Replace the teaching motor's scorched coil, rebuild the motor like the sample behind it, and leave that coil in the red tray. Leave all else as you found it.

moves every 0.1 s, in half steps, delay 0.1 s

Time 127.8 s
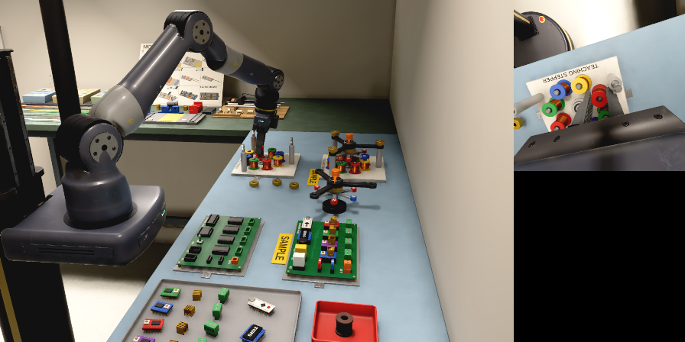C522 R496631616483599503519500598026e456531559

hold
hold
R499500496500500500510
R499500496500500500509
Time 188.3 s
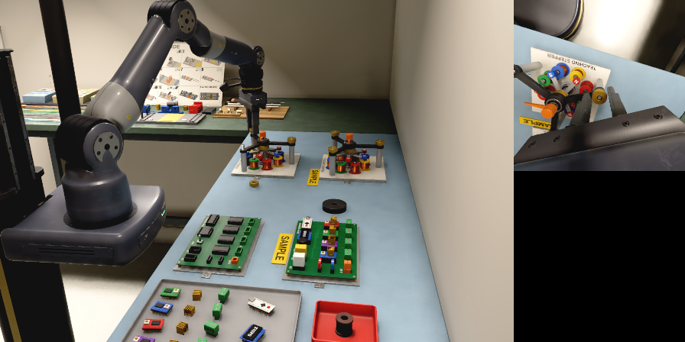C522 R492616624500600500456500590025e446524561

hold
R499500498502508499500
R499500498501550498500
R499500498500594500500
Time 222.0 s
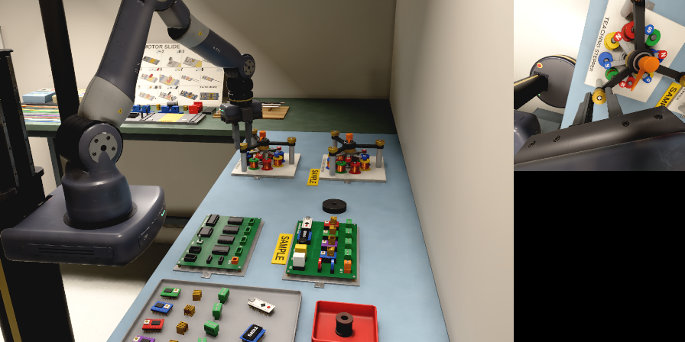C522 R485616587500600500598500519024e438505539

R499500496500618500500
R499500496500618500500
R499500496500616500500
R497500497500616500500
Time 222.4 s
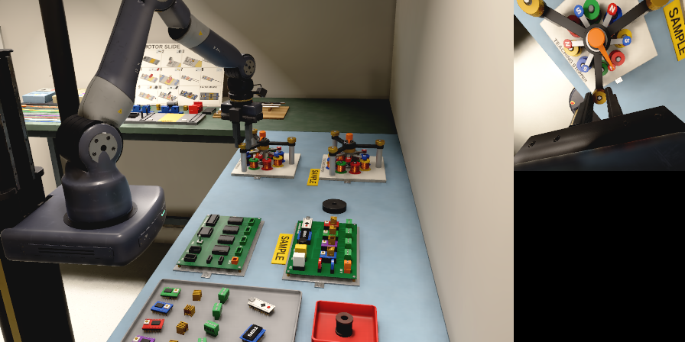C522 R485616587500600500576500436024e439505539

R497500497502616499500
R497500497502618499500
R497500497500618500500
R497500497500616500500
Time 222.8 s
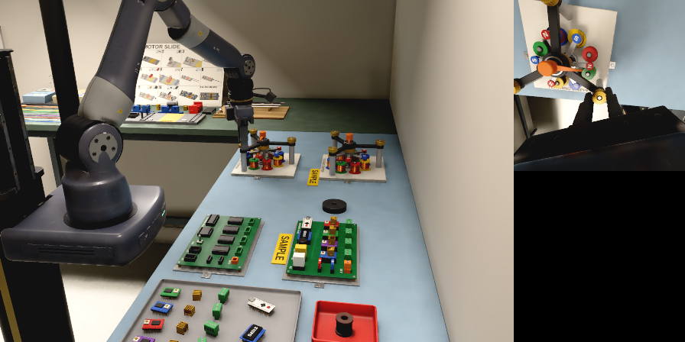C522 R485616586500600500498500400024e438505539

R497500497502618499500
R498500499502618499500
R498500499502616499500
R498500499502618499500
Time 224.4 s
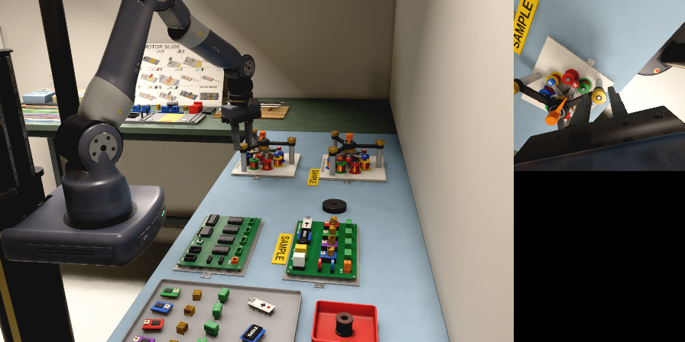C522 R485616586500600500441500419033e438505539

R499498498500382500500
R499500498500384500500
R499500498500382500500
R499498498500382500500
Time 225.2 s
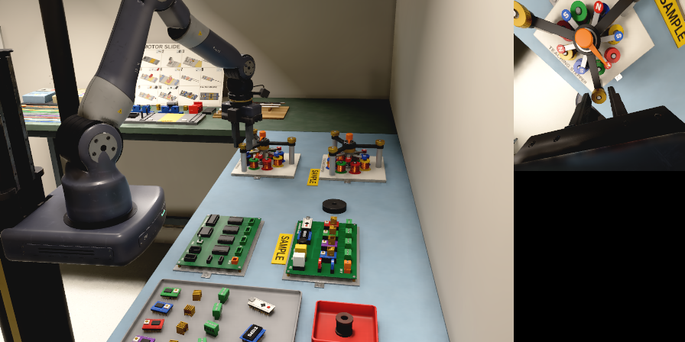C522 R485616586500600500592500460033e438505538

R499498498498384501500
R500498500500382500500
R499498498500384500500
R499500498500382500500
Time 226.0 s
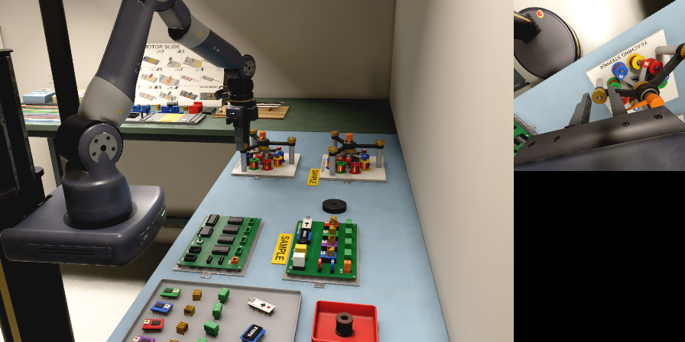C522 R485616586500600500519500598033e438505539

R498498499500392500467
R499498498500432500500
R499500498500476500500
hold
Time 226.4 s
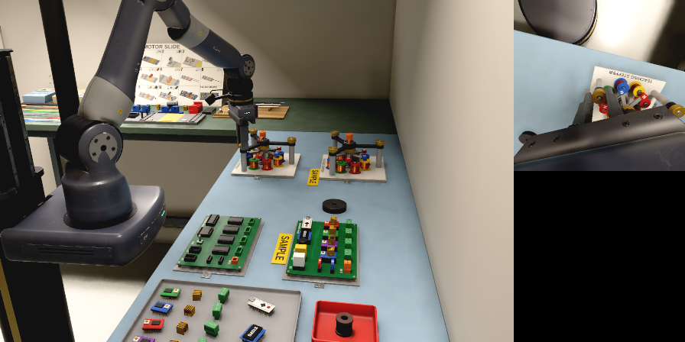C522 R485616586500600500467500595025e438505539

hold
hold
R499500498500550500500
R499500498500598500500
R499500498500616500500
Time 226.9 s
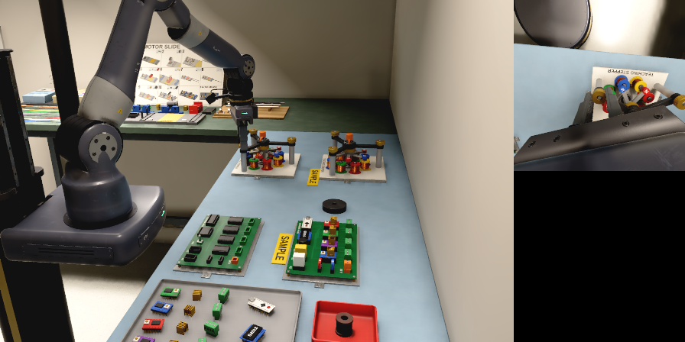C522 R485616586500600500504500600024e438505539

R499500498500618500500
R499500498500616500500
R499500498502618499500
R499500496502616499500
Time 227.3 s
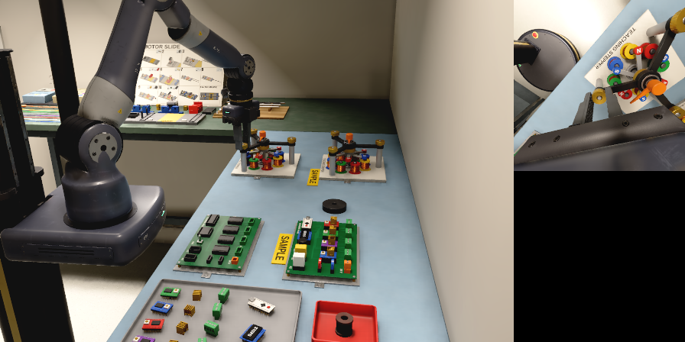C522 R485616586500600500580500560024e438505539

R499500496502618499500
R499500496502618499500
R499500496500618500500
R499500496500616500500
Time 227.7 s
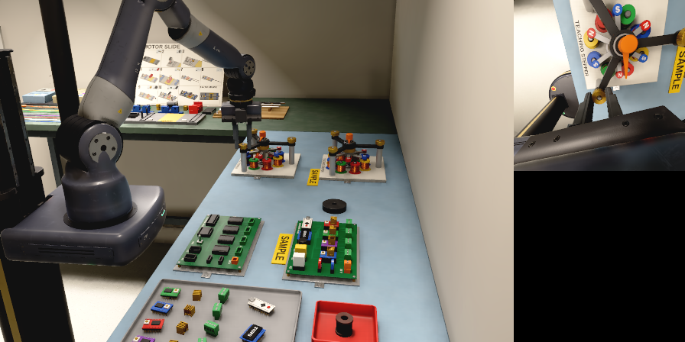C522 R485616586500600500597500475024e439505539

R497500497500618500500
R497500497500618500500
R497500497502616499500
R497500497502618499500
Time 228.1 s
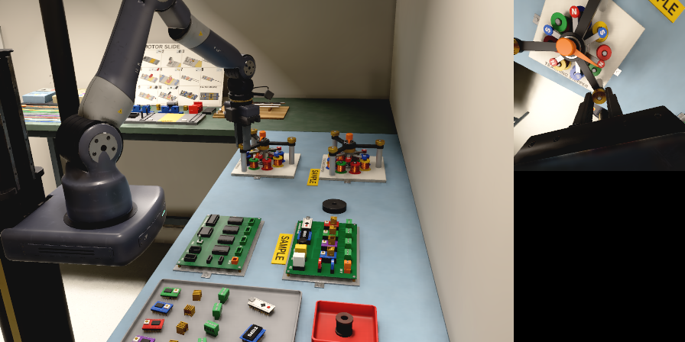C522 R485616586500600500542500409024e438505539

R497500497500618500500
R497500497500616500500
R498500499502618499500
R498500499502618499500
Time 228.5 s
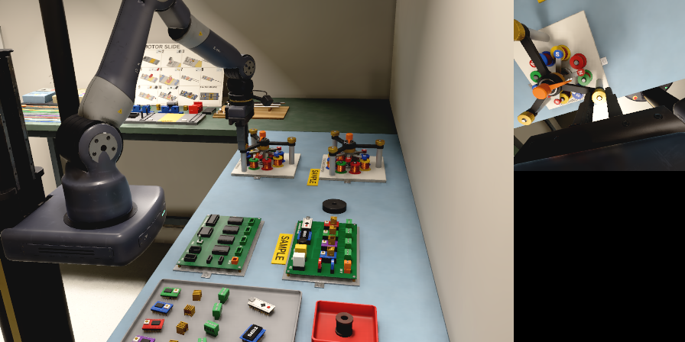C522 R485616586500600500455500411024e439505539

R498500499502618499500
R498500499502616499500
R498500499502618499500
R498500499502618499500
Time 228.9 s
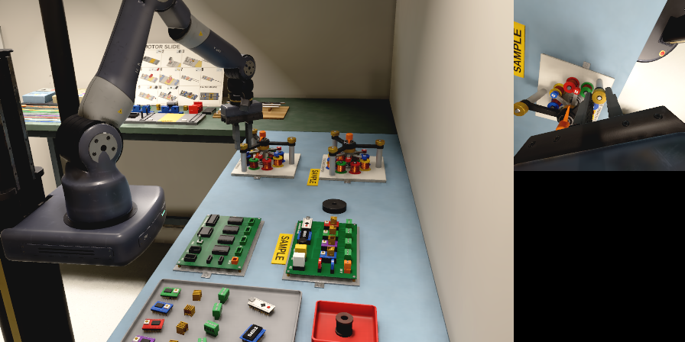C522 R485616586500600500402500479024e439505539

R498500499502610499500
R498500499501568498500
R499500498499516498510
R499500498500454500509
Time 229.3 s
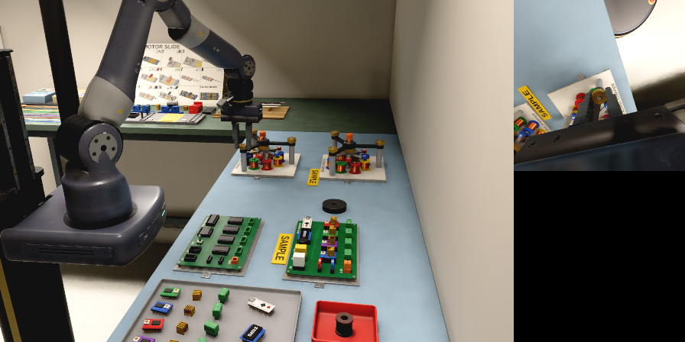C522 R485617586500600500404500529026e439505539

R499500498500406500500
R499498498500386500500
R498498499500384500500
R499498498500382500500
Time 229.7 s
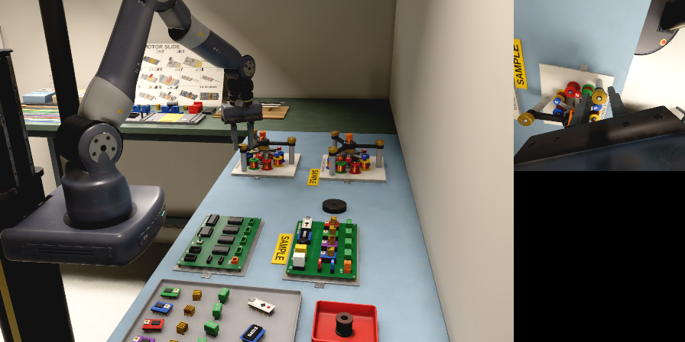C522 R485617586500600500412500452033e439505539

R499498498500382500500
R499498498500382500500
R499500498500384500500
R499500498500382500500
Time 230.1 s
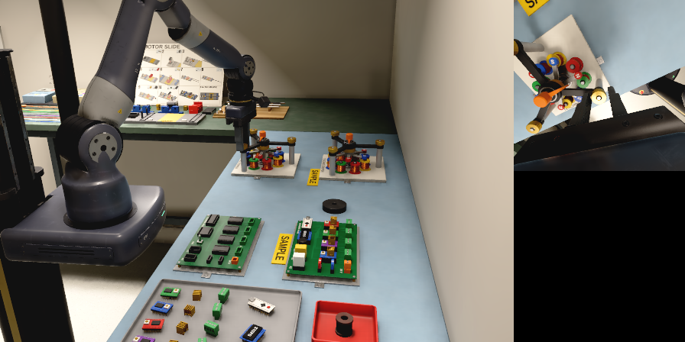C522 R485617586500600500482500402033e439505539

R499498498500382500500
R498498499500384500500
R498500499500384500500
R499500498500382500500
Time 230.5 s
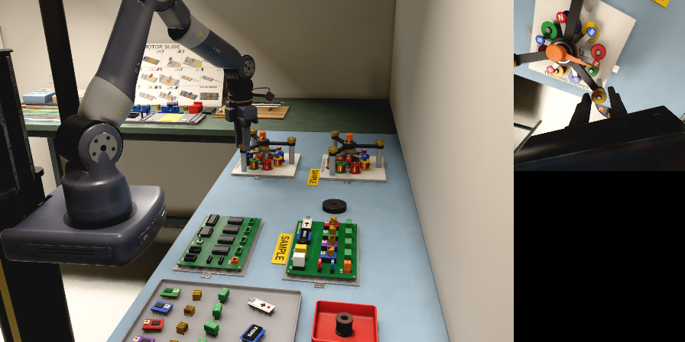C522 R485617586500600500566500425033e438505539

R499498498500384500500
R499498498500382500500
R499498498499382498500
R499498498499384498500
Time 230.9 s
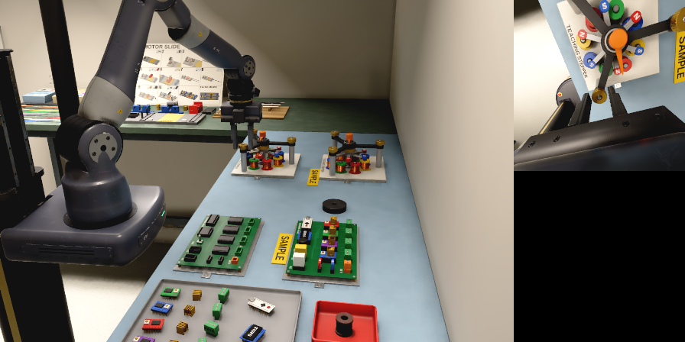C522 R485617586500600500600500504033e438505539

R498498499498384501500
R498500499498384501500
R500500500500382500500
R499498498500382500500
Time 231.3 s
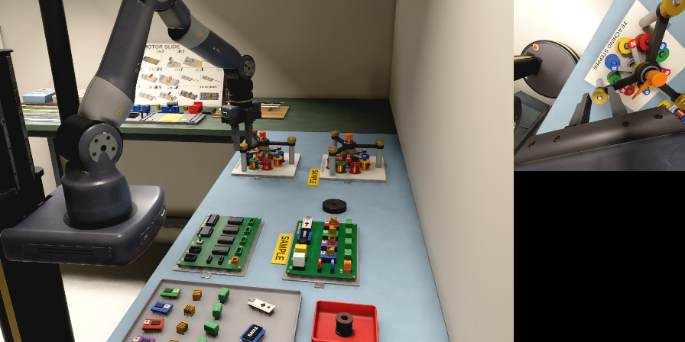C522 R485617586500600500560500580033e439505539

R499498498500382500500
R499498498500382500500
R499500498500390500467
R499500498500432500500
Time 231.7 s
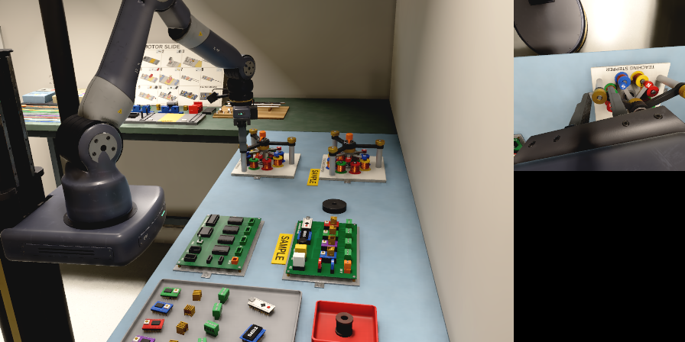C522 R485617586500600500478500597029e439505539

hold
hold
R499498498500508500500
R499498498500550500500
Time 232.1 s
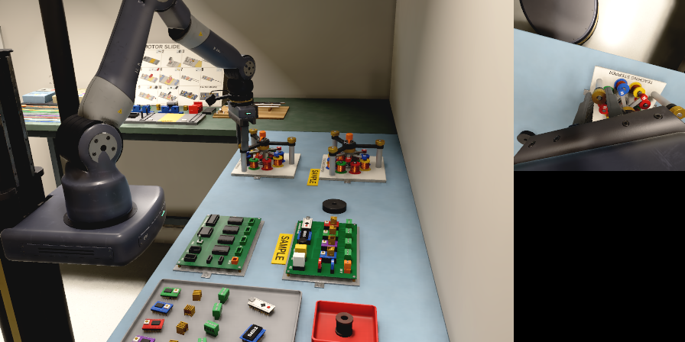C522 R485617586500600500470500595024e439505539

R499498498500594500500
R499498498502614499500
R499498498501616498500
R499498498500616500500
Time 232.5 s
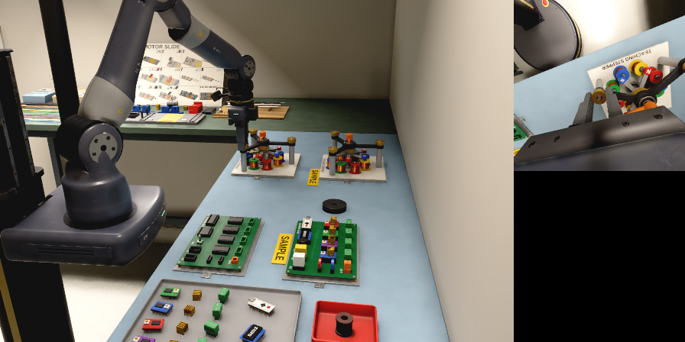C522 R485617586500600500546500589024e439505539

R499498498500618500500
R499498498502618499500
R499498498502616499500
R499498496502618499500
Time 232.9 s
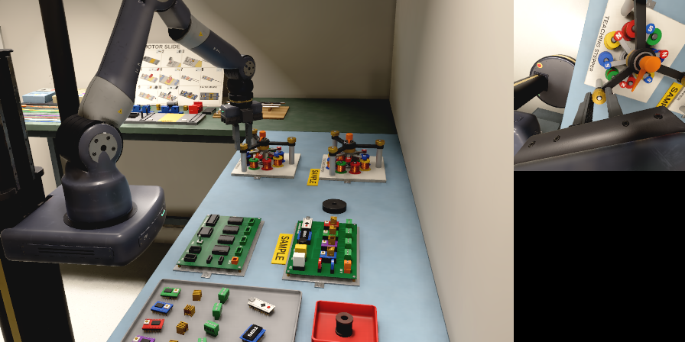C522 R485617586500600500598500520024e439505539

R499498496500618500500
R499498496500616500500
R499498496500618500500
R498498499500618500500
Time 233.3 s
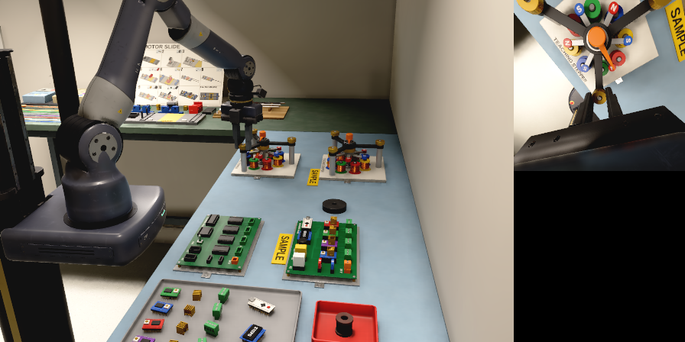C522 R485617586500600500577500436024e439505539

R498498499500618500500
R498498499500618500500
R497498497500616500500
R499498496502616499500
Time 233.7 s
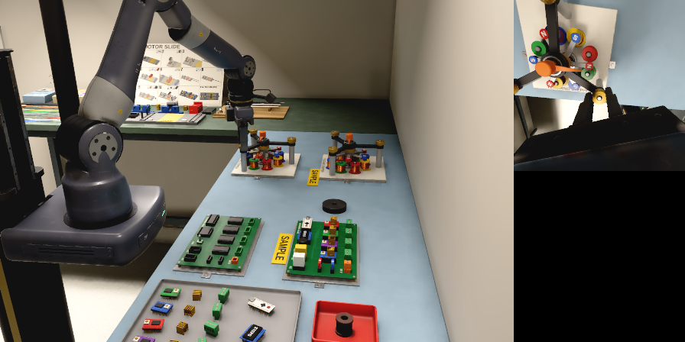C522 R485617586500600500498500400024e439505539

R498498499500618500500
R498498499500616500500
R498498499502616499500
R499498498502620499500
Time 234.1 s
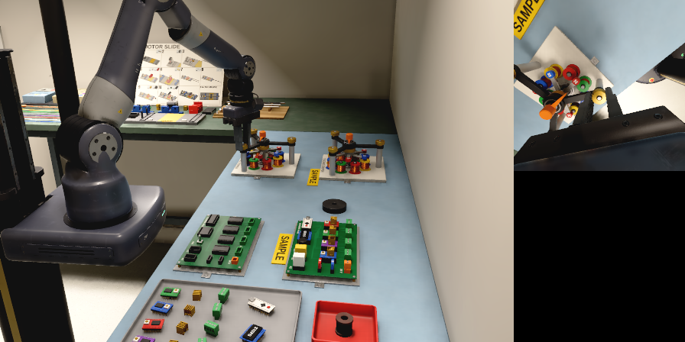C522 R485617586500600500422500437025e439505539

R499500496500622500500
R499500496500622500500
R498500499500610500500
R498500499500572500500
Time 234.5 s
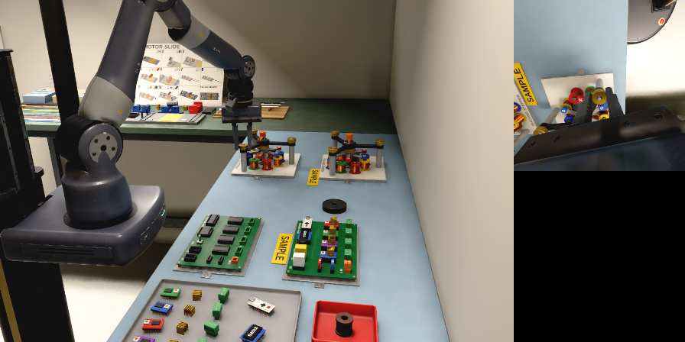C522 R485617586500600500402500520025e439505539

hold
hold
hold
R499498498500502500510
R499498498500502500509
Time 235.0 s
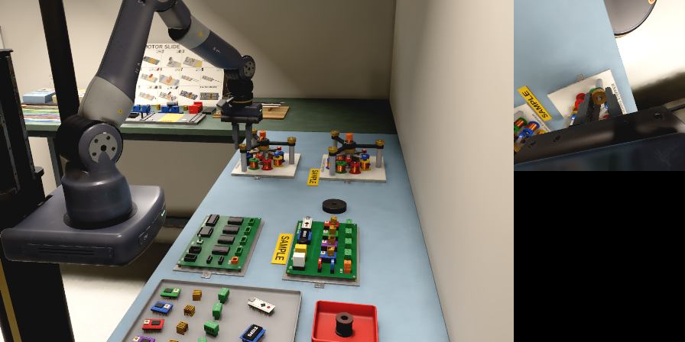C522 R485617586500600500405500530024e439505539

hold
hold
hold
hold
R498488499
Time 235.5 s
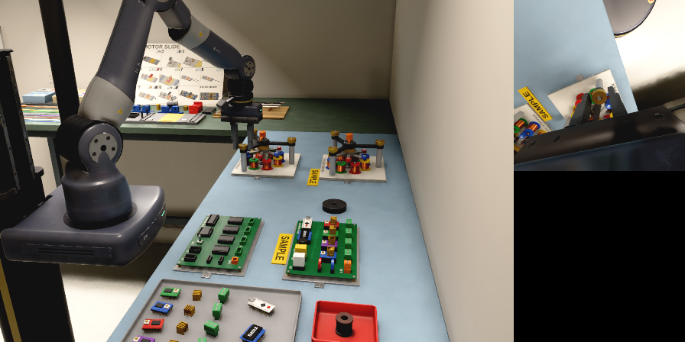C522 R485617586500600500405500531033e439505539

R498476499
R499464498
R497454497500498500540
R485438483500484500540
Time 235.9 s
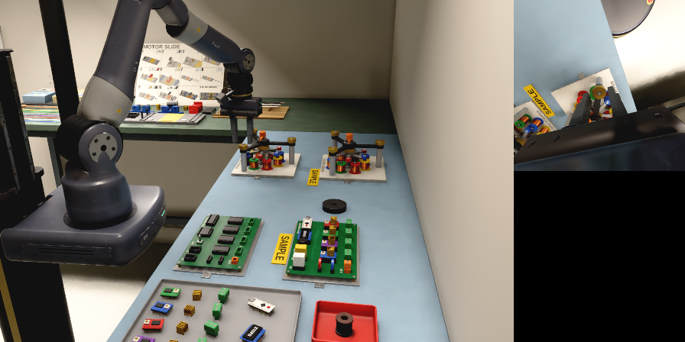C522 R485610586500600500405500531034e436503536

R471424468500466500540
R455420454500444500540
R447426448500428500540
R450438451500424500540
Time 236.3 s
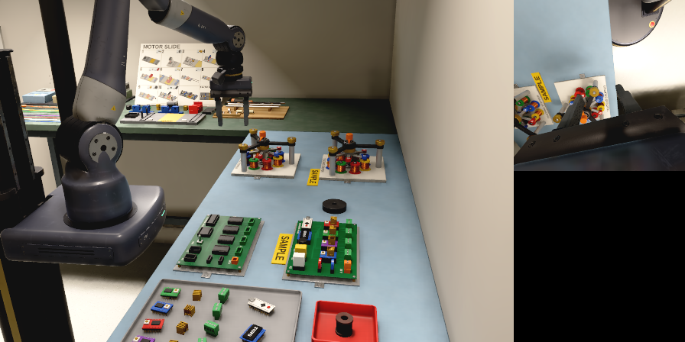C522 R476593577500600500400500492070e423495523

R458450457498426501540
R471464468498438501500
R482478480498454501500
R491490490500476500500
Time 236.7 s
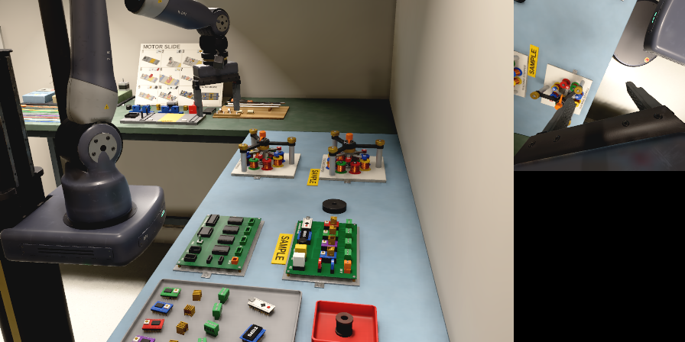C522 R469585571501600500415500447106e415492515

hold
hold
R499500498
hold
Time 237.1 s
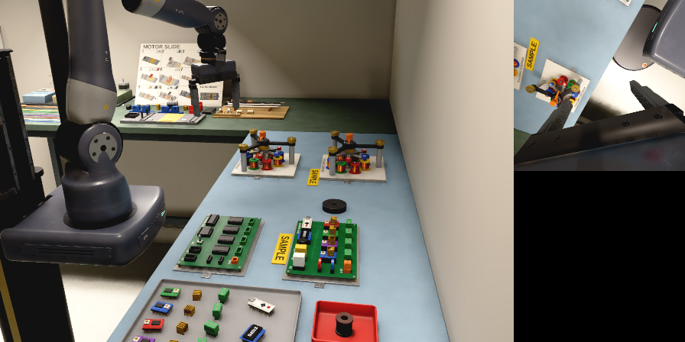C522 R469585570501600500417501445110e414492515

hold
hold
hold
hold
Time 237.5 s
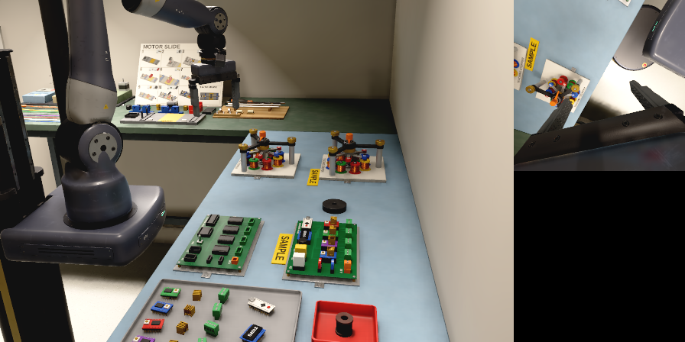C522 R469585570501600500416501445110e414492515

hold
hold
hold
hold
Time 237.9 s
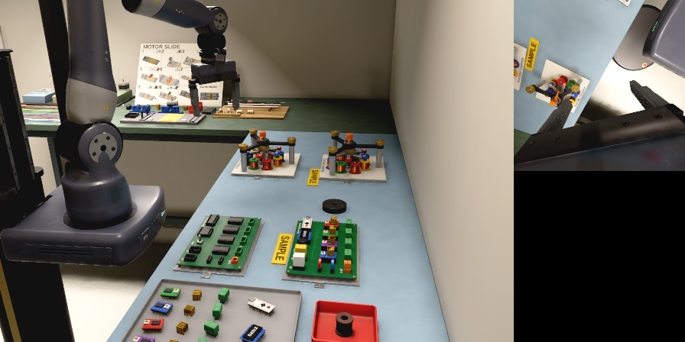C522 R469585570501600500416501445110e414492515

done
